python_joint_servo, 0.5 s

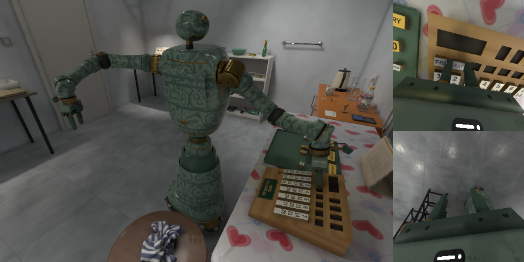R joints 110 58 -116 82 -107 88 -130, 531 -413 924, 0 0 -100, -81 -58 0, 55. L joints -24 37 61 100 78 -122 96, 165 690 840, -1 25 -97, 100 8 1, 26. Torso joints 302. Base. Camera 899 615 1369, -72 -50 -48, -57 82 -1
right.servo_j([1.923, 1.007, -2.033, 1.437, -1.869, 1.543, -2.264])
right.gripper.move(0.055)
left.servo_j([-0.415, 0.638, 1.065, 1.746, 1.366, -2.131, 1.677])
left.gripper.move(0.026)
torso.move(0.302)
base.move(0.000, 0.000, 0.000)

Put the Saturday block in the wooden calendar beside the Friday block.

left.servo_j([-0.415, 0.639, 1.063, 1.746, 1.365, -2.130, 1.677])
left.gripper.move(0.041)
